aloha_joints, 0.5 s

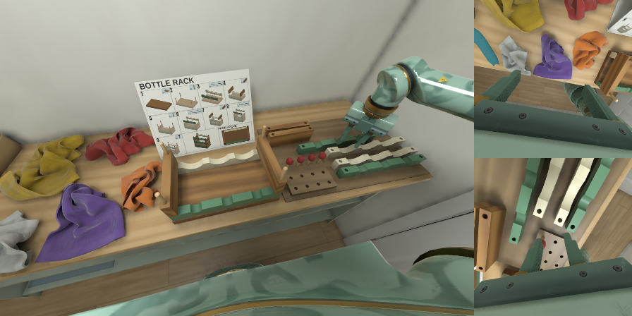R joints 90 80 -88 104 -127 103 46, 426 -462 158, 3 -5 -100, -80 -59 0, 37. L joints 136 67 -109 86 157 -139 72, 450 457 371, 0 0 -100, 0 -100 0, 110. Torso joints 337. Base. Camera 139 -15 545, 59 -12 -80, -20 -98 0
[2.375, 1.171, -1.902, 1.506, 2.734, -2.418, 1.254, 1.00, 1.577, 1.399, -1.538, 1.822, -2.225, 1.794, 0.803, 0.34, 0.337, 0.000, 0.000, 0.000]

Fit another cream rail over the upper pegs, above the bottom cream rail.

[2.372, 1.171, -1.901, 1.506, 2.731, -2.416, 1.252, 1.00, 1.496, 1.353, -1.553, 1.506, -2.291, 1.640, 0.985, 0.34, 0.338, 0.000, 0.000, 0.000]
